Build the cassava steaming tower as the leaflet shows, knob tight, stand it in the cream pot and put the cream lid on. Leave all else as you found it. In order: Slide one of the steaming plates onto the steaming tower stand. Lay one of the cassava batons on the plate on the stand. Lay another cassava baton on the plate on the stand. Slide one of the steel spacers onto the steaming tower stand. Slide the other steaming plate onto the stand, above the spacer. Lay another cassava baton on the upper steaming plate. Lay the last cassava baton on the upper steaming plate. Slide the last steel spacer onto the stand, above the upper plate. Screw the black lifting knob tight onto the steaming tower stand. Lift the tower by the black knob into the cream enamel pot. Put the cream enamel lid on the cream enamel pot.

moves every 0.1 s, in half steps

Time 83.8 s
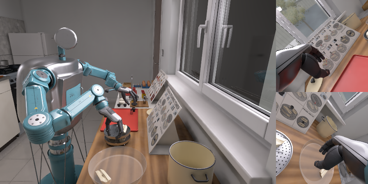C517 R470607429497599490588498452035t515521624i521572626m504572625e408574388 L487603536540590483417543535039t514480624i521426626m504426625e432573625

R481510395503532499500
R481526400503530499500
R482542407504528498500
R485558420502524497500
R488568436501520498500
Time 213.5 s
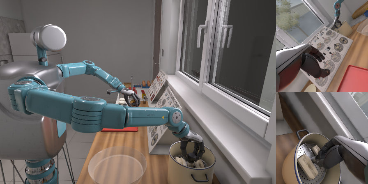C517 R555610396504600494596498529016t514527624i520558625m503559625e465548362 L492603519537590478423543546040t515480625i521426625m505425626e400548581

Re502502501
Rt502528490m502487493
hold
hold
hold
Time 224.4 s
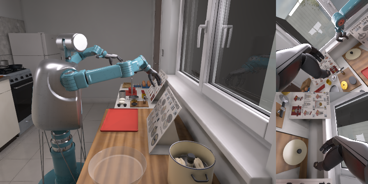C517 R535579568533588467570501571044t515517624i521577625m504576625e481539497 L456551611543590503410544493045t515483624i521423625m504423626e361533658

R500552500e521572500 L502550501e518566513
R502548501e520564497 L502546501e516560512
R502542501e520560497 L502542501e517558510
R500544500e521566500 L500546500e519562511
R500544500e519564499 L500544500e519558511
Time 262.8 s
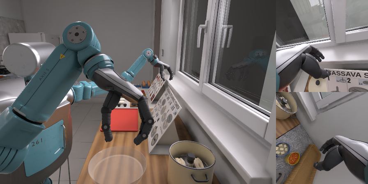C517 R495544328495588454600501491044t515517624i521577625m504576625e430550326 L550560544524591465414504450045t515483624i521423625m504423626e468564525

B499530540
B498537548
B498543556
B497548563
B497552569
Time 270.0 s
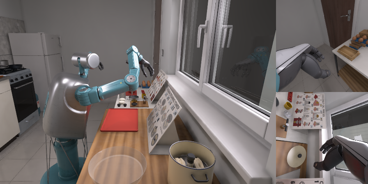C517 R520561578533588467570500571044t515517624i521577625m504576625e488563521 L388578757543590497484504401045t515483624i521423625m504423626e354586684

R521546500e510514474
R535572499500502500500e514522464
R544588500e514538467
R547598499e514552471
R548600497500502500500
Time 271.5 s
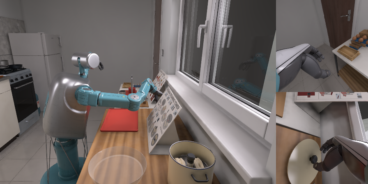C517 R549623577531588465573501568049t515515624i521579625m504579625e492593510 L388578757543590497484504401045t515483624i521423625m504423626e354586684

hold
R500502500
hold
R500500500
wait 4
R501500498
hold
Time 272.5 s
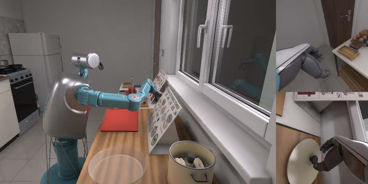C517 R549623577532588465573501568049t515515624i521579625m504579625e492594510 L388578757543590497484504401045t515483624i521423625m504423626e354586684

hold
hold
R504512493
R508526486
R511534485
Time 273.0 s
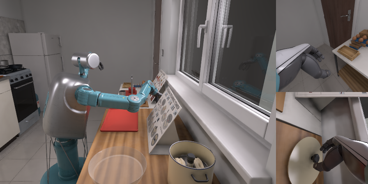C517 R550627575532588465573501568049t515515624i521579625m504579625e492595509 L388578757543590497484504401045t515483624i521423625m504423626e354586684

R512532486
R511526488
R508520491
R503512495
hold
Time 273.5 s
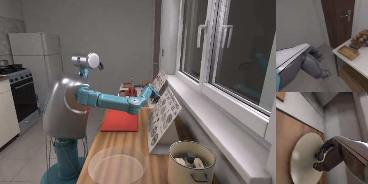C517 R552632573532588465573501568049t515515624i521579625m504579625e492598507 L388578757543590497484504401045t515483624i521423625m504423626e354586684

hold
Rt500504500i500498500m500497500
Rt500506500i500495500m500495500
Rm500495500
Rt500504500i500496500m500495500
Rt500503500i500496500m500495500
Rt500503500i500496500m500495500
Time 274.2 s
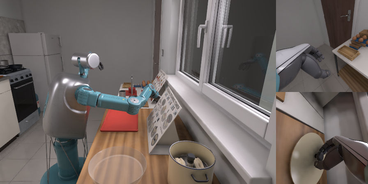C517 R552632573532588465573501568037t515521624i521573625m504572625e492598506 L388578757543590497484504401045t515483624i521423625m504423626e354586684

Rt500503500i500496500m500495500
Rt500504500i500496500m500495500
Rt500504500i500501500m500495500
Rt500501500m500501500
Rt500507499i500495499m500498499
Rt501515496i500488498m500495498
Rt501512497i500491498
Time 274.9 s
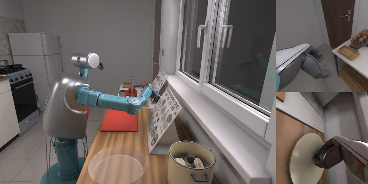C517 R552632573532588465573501568027t515526624i521569625m504567625e492598506 L388578757543590497484504401045t515483624i521423625m504423626e354586684

Rt501513496i500492498m500494498
R499496502t501514496i500491498
R495478502t501516496i499490498m500494498
R486456504
R458442509500502500500t501518496i499488497m500493498
R429438512t502520494i500487496m501492497
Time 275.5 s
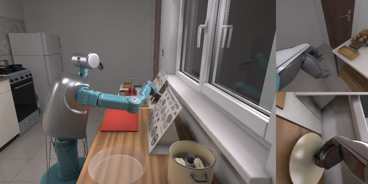C517 R550627573532588465573501568027t515526624i521568625m504567625e492596507 L388578757543590497484504401045t515483624i521423625m504423626e354586684

R414434513500502500500t502522493i500485495
R413430511i499486496e503468506
R420424507
R427416502
R432410498
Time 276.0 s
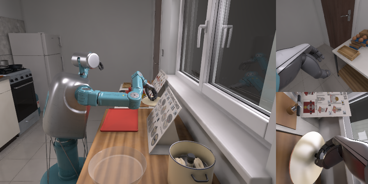C517 R529608576532588465574500568025t517527624i521567625m504566625e493588508 L387578757543590497484504401045t515483624i521423625m504423626e354586684

R435408497e501430510
R435408493e498406499
R436408487e492396491
R439412470t499521493e484398475
R445422451499504502500e479404456
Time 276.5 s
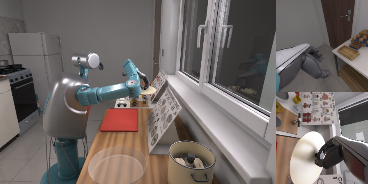C517 R512585574532588465574500568025t517527624i521567625m504566625e491566506 L388578757543590497484504401045t515483624i521423625m504423626e354586684

R456440427500508500500e477420432
R469460409500510500500e473438411
R483480396499512502500e467452396
R493496390499514502500e465472392
R498504391501514503500e459486389
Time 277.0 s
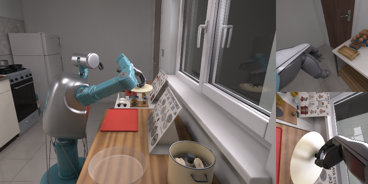C517 R503574548529588462579500561025t516527624i521567625m504566625e484551483 L388578757543590497484504401045t515483624i521423625m504423626e354586684

R498504391501514503500e462504398
R498504391499514502500e467526408
R500506392500514500500e466538414
R500506392500514500500e462544416
R498504391498512499500e460548424
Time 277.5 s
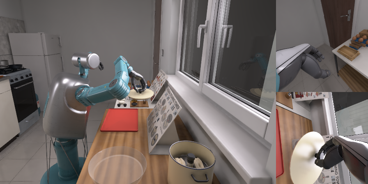C517 R503576519523589460586500551025t516527624i521567625m504566625e474558458 L388578757543590497484504401045t515483624i521423625m504423626e354586684

R498504391497512501500e459554431
R500506392499514502500
R500508392499514502500
R500506392498514499500
R500506392498514499500
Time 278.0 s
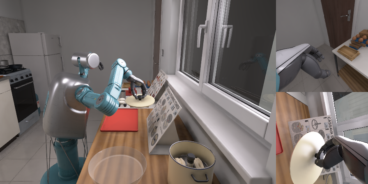C517 R502578490518588457592501540025t516527624i521567625m504566625e460573441 L388578757543590497484504401045t515483624i521423625m504423626e354586684

R500504392500512500500
R500506392499512502500
R500506392500514500500e439542470 Le502500501
R500506392498514499500e431532475
R498506391498514499500e427518475 Le502500501
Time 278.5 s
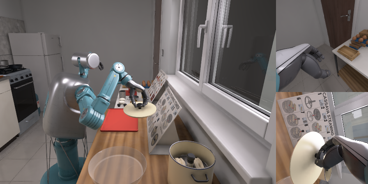C517 R502580461513589455596501529025t516527624i521567625m504567625e444585432 L388578757543590497484504401045t515483624i521423625m504423626e354586684

R498504391498514499500e423508477
R500504392500512500500t499521493e421496481
R501504393500512500500e432490487
R504506392498512499500e456500493
R518508395498512499500
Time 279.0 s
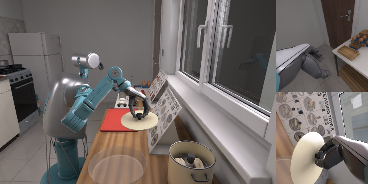C517 R502582432507588454598501518025t515526624i521567625m504567625e426585427 L387578757543590497484504401045t515483624i521423625m504423626e354586684

R532512399498512499500
R551516407498512499500
R567516418500510500500
R582518432500510500500
R592518444498508499500
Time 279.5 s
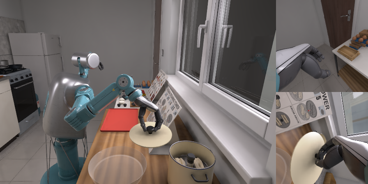C517 R515586408502589454600502508025t515526624i521567625m504567625e433582428 L388578757543590497484504401045t515483624i521423625m504423626e354586684

R597518451498506499500
R598518457499506497500
R592516467
R584514478498502499500
R575510490
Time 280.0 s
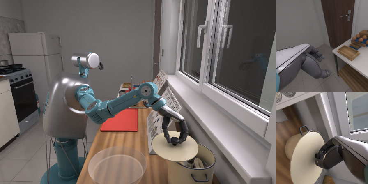C517 R539591396500589454600502503025t515526624i521567625m504567625e455578437 L388578757542590497484504401045t515483624i521423625m504423626e354586684

R567506499
R554504503
R541502505
R528500504
hold
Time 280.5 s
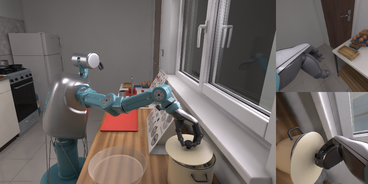C517 R550593395500589454600502503025t515526624i521567625m504567625e469574448 L388578757542590497484504401045t515483624i521423625m504423626e354586684

R505496503
R503496502498500499500
R503498502
hold
hold
hold
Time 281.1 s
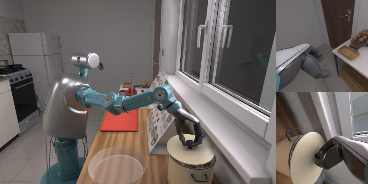C517 R552593396500588453600501503025t515526624i521567625m504567625e470573448 L388578757542590497484504401045t515483624i521423625m504423626e354586684

R506502501496500502500
R511506501491500504500
R514508503490500506500
R511508501490500506500
R506506501
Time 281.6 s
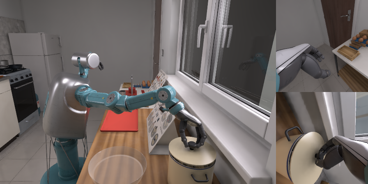C517 R554594396498585448600504503025t515526624i521567625m504567625e472572451 L388578757542590497484504401045t515483624i521423625m504423626e354586684

R501508498
R500510500
R499510502
R499510502
R500508500
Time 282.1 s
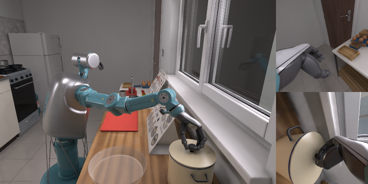C517 R554597396497584446600505503025t515526624i521567625m504567625e472575450 L388578757542590497484504401045t515483624i521423625m504423626e354586684

R500506500
R500504500t501521494
R500502500
hold
R500502500
hold
Rt501516495i500490497m500494498
R500502500500502500500t500506499i500497499m500498499
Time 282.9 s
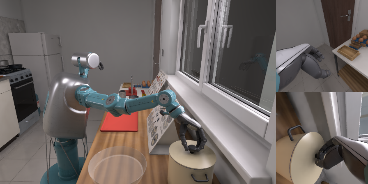C517 R554598396497584446600505503025t514526624i521567625m504567625e471575450 L387578757543590497484504401045t515483624i521423625m504423626e354586684

Rt500499500i500501500m500501500
Rt500499500i500501500
R500500500t500498500i500502500m500502500
R500486509500498500500t501498500i500502500m500502500
R501470519t501494500i500506500m500506500
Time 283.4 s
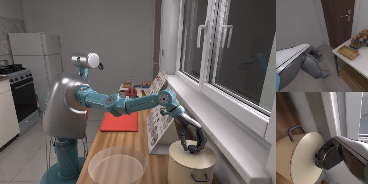C517 R554598396496584446600505502030t514524624i521569625m504569625e471575450 L388578757542590497484504401045t515483624i521423625m504423626e354586684

R499456530t501490500i500511500m500510500
R495448536i500508500
R481444546t500495500m500505500
R465442554
R458444557
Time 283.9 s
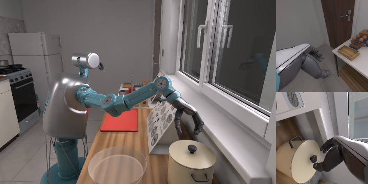C517 R552586405497584446600505503050t515514624i521579625m504579625e468575446 L388578757542590497484504401045t515483624i521423625m504423626e354586684

R460450553
R469462542
R480476528
R489486515
R494492506
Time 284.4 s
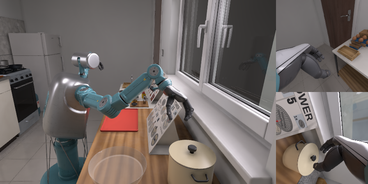C517 R544575416497584446600505503050t515514624i521579625m504580625e465575444 L388578757542590497484504401045t515483624i521423625m504423626e354586684

hold
R499500502
hold
hold
hold
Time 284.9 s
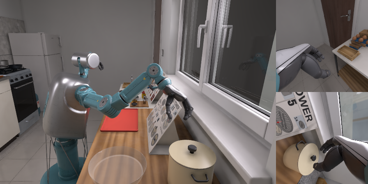C517 R543575417497584446600505503050t515514624i521579625m504580625e465575444 L388578757543590497484504401045t515483624i521423625m504423626e354586684

hold
hold
hold
hold
hold
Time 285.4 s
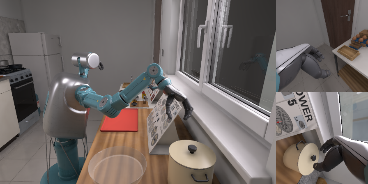C517 R543575417497584446600505503050t515514624i521579625m504580625e465575444 L388578757543590497484504401045t515483624i521423625m504423626e354586684

done
